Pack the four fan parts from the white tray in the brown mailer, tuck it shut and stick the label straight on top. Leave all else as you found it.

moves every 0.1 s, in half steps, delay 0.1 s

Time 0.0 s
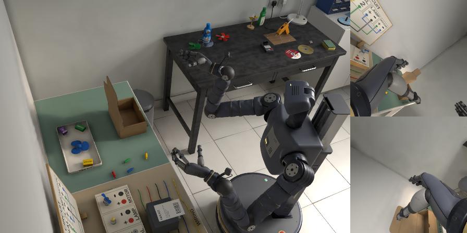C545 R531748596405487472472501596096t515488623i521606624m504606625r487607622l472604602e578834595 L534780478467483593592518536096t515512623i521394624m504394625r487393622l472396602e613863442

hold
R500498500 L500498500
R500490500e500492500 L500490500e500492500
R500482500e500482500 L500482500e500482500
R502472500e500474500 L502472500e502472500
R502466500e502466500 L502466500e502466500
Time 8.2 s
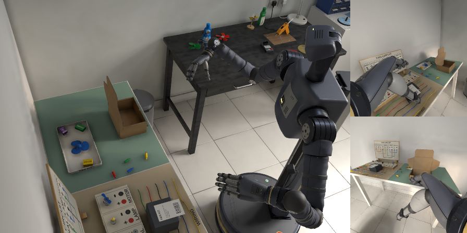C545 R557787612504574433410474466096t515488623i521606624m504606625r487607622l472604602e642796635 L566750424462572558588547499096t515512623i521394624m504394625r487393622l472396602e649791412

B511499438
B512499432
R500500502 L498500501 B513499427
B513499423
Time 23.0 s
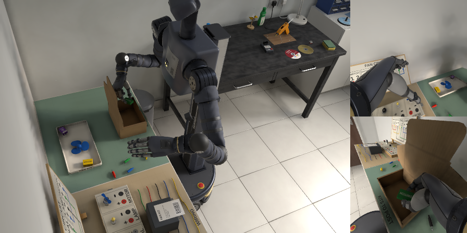C545 R461812579541586469450492413015t516524624i515564625m507545563r490543556l478542551e497811667 L488750456441572536580547537096t515512623i521394624m504394625r487393622l472396602e568791482

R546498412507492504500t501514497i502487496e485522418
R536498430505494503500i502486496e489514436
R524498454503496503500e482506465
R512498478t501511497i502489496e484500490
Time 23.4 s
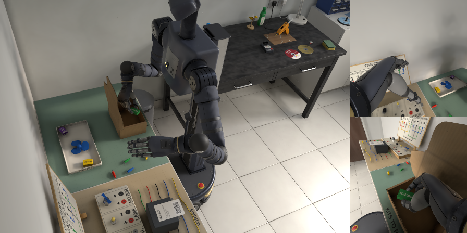C545 R470811562541588475455496411009t516528624i516559624m507545563r490543556l478542551e493814654 L489750456441572536580547537096t515512623i521394624m504394625r487393622l472396602e568791482

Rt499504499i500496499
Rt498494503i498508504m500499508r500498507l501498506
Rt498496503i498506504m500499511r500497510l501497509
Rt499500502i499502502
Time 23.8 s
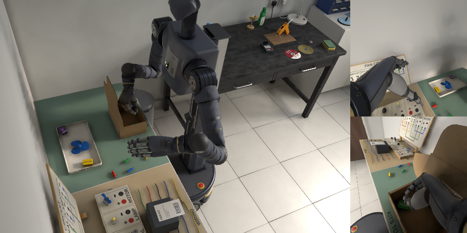C545 R471811561540588476455496411002t515533623i516556625m507544568r490541560l479540554e492814654 L488750456441572536580547537096t515512623i521394624m504394625r487393622l472396602e568791482

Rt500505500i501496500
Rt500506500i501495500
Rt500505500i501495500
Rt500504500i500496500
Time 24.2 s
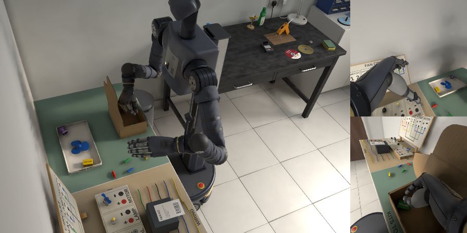C545 R471811561540588475455496411000t515537624i517554626m507544574r490540566l479539560e492814654 L488750456441572536580547537096t515512623i521394624m504394625r487393622l472396602e568791482

R496500507t500493500i499510500
R489500520498504500500t500483500i498520501
R475500541494508499500t500477500i499526500
R461500567493512496500i499517499
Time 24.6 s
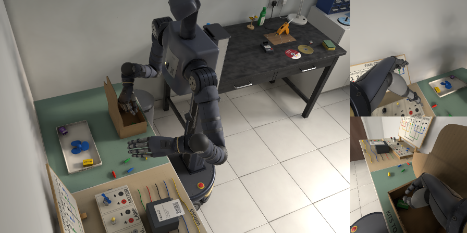C545 R469811563540588474454495412013t515527625i515567627m507544574r490540566l479539560e493813658 L488750456441572536580547537096t515512623i521394624m504394625r487393622l472396602e568791482

R450502587491514496500i500508499e527478583
R446502596489516495500e534470587
R445502600489516495500e537466583
R443502599489518495500e538464573
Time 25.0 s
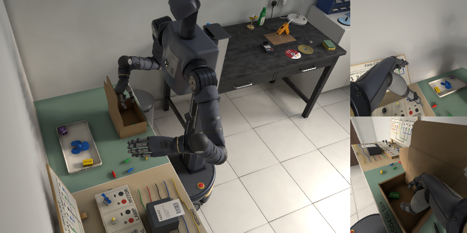C545 R459811581539584463444490418032t515515624i515579626m507544574r490540566l479539560e500807676 L488750456441572536580547537096t515512623i521394624m504394625r487393622l472396602e568791482

R443502597489518495500e537466560
R443502597489516495500e533470549
R438500592491516496500e520476536
R432500578492512498500e497484522
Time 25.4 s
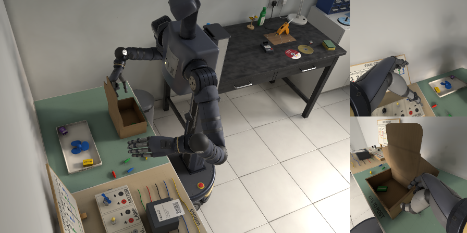C545 R446811602537579451434485426032t515514624i515579626m507544574r490540566l479539560e506801687 L489750456441572536580547537096t515512623i521394624m504394625r487393622l472396602e568791482

R423498555496508499500e462494511
R407494527500502500500e423500502
R397490500503498503500e398500489
R396492481505494505500
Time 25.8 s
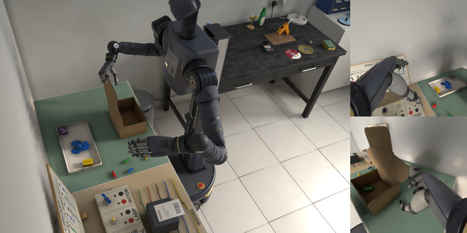C545 R429810611535578448431484430032t515514624i515579626m507544574r490540566l479539560e492800687 L489750456441572536580547537096t515512623i521394624m504394625r487393622l472396602e568790482

R399498465505494505500
R407506451505496505500
R415512436
R423516426501500502500
